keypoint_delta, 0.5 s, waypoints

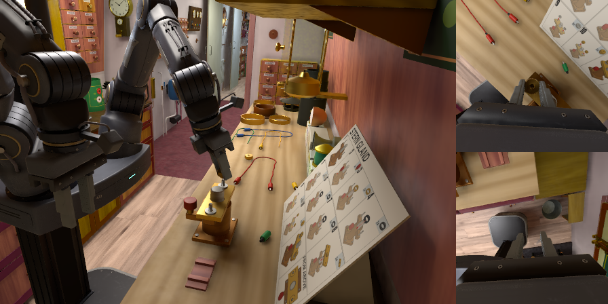R -237 298 430, -1 100 0, -30 0 -95, 33. L 3 319 655, 30 94 16, 46 0 -89, 28. Base. Camera 453, 2 38 92, 100 -4 0

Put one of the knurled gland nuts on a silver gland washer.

R500500500500500500500500500 L500511500496500507503500494 B500500500
